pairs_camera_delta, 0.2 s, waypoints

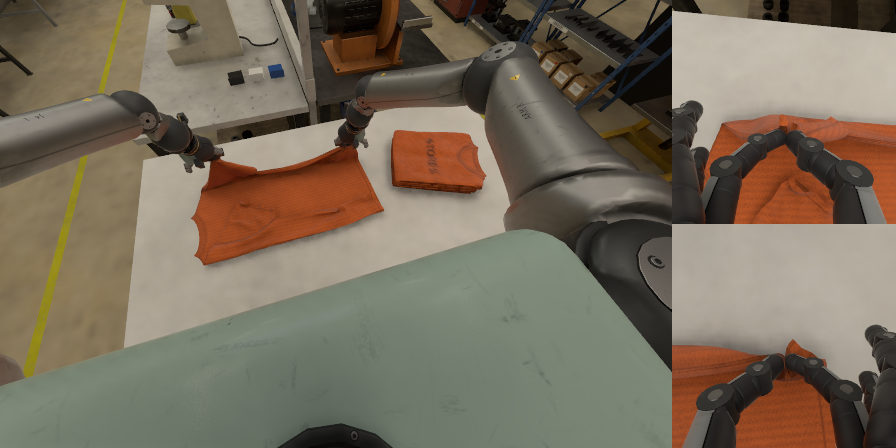R 39 -309 866, -13 3 99, 96 -26 13, 0, tips 0 -9 145, 23 77 145, 0 8 147, -23 78 145. L -408 -216 732, -15 -6 99, 96 -26 13, 0, tips 0 10 145, 23 -78 145, 0 -6 148, -23 -78 145. Base. Camera 740, 0 -44 -90

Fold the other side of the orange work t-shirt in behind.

R: position x=+2 y=+3 z=-1 rotation rx=+0.9 ry=-0.2 rz=+0.1 thumb thumb_x=+0 thumb_y=+14 thumb_z=-7 index index_x=+0 index_y=+1 index_z=+0 middle middle_x=+0 middle_y=-22 middle_z=-11 ring ring_x=+0 ring_y=+1 ring_z=+0 | L: position x=+4 y=+8 z=-3 rotation rx=+0.7 ry=+0.0 rz=+0.0 thumb thumb_x=+0 thumb_y=-15 thumb_z=-7 index index_x=+0 index_y=+0 index_z=+0 middle middle_x=+0 middle_y=+22 middle_z=-12 ring ring_x=+0 ring_y=-1 ring_z=+0 | base forward=+0 left=+0 turn_left=+0.0
